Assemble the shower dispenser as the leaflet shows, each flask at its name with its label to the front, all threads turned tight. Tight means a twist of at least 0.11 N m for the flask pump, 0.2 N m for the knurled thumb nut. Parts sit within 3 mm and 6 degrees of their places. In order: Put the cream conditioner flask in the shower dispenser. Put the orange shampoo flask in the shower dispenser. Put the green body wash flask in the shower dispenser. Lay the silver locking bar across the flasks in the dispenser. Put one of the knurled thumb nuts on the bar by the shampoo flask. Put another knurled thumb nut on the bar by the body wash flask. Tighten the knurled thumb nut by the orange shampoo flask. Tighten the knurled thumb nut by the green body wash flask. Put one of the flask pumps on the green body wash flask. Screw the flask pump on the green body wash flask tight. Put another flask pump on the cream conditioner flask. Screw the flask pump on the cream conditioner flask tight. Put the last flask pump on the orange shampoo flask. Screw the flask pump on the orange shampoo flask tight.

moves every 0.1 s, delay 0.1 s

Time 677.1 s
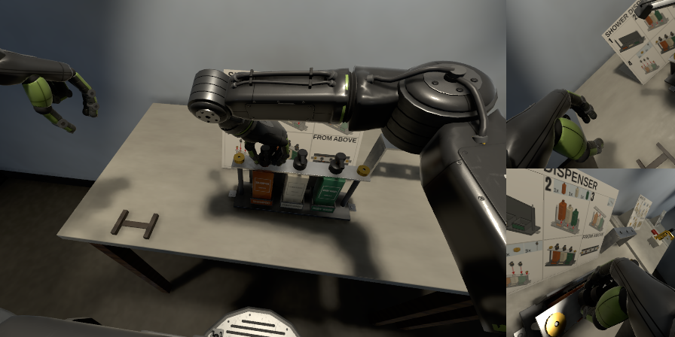C550 R506600340500600499592500540023t511528624i522566625m504567626r488561621l472563609e555544307 L418569335500600500472500404033t515477625i523429625m507429625r490460566l479461559e370551255 E507550

R501498499500507500500
R501499499500498500500t509524492
hold
hold
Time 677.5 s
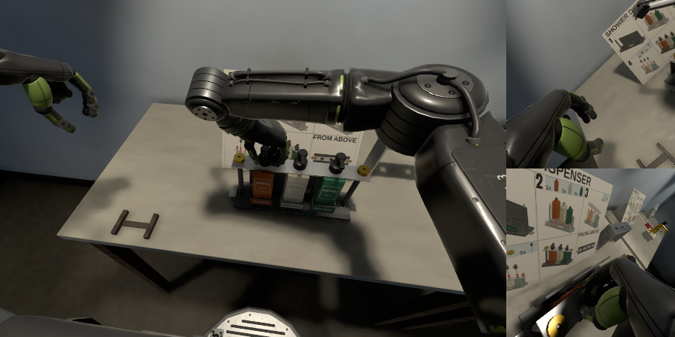C550 R506600340500600499593500537023t512528624i521567625m504567626r488561621l472563609e554545307 L418569335500600500472500404033t515477625i523429625m507429625r490460566l479461559e370551255 E507550

hold
hold
R501499499500505500500t509525491i499486496m501489496
R501498499500508500500e494498499
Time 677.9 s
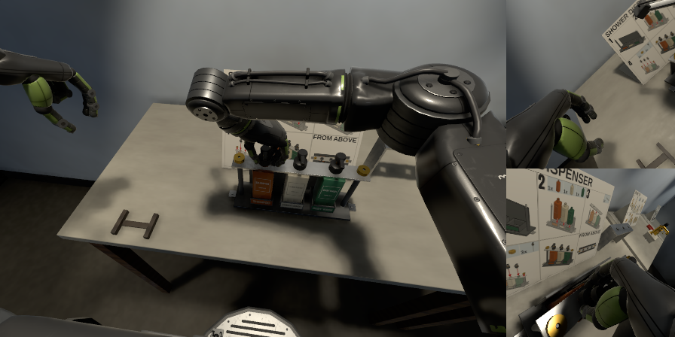C550 R506600340500600499593500536023t513528624i521567625m504567626r488561621l472563609e554545308 L418569335500600500472500404033t515477625i523429625m507429625r490460566l479461559e370551255 E507550

R501498499500506500500
hold
hold
R501499499501504500500e496496499
